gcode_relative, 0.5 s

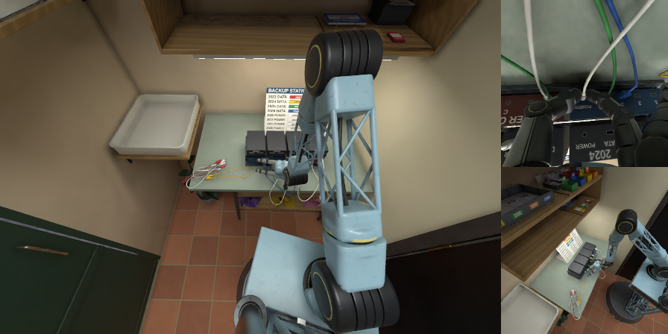R 604 223 44, 62 28 -73, -30 95 11, 4, tips 0 -17 175, 30 126 155, 0 11 178, -30 126 155. Base. Camera 7 223 899, 53 16 -83, 28 -96 0

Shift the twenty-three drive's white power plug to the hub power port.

G91 G1 X-4.1 Y-1.2 Z2.5 A0.0 B0.0 C0.0 S0.0
